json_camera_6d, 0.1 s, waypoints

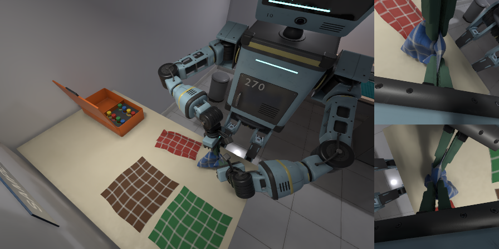R 139 128 800, 21 75 63, -60 61 -52, 7. L 164 181 805, -17 -15 97, 97 -22 13, 3. Base. Camera 831, 6 -67 -74
{"right": {"position": [0.139, 0.128, 0.800], "rotation": [0.770, 0.266, -0.579, -0.600, 0.609, -0.518], "gripper": 0.007}, "left": {"position": [0.164, 0.181, 0.805], "rotation": [-0.191, -0.964, -0.185, 0.967, -0.217, 0.133], "gripper": 0.003}, "base": [0.000, 0.000, 0.000]}

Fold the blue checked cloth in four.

{"right": {"position": [0.139, 0.128, 0.801], "rotation": [0.771, 0.277, -0.574, -0.601, 0.614, -0.512], "gripper": 0.006}, "left": {"position": [0.168, 0.178, 0.800], "rotation": [-0.277, -0.951, -0.139, 0.927, -0.303, 0.220], "gripper": 0.006}, "base": [0.000, 0.000, 0.000]}
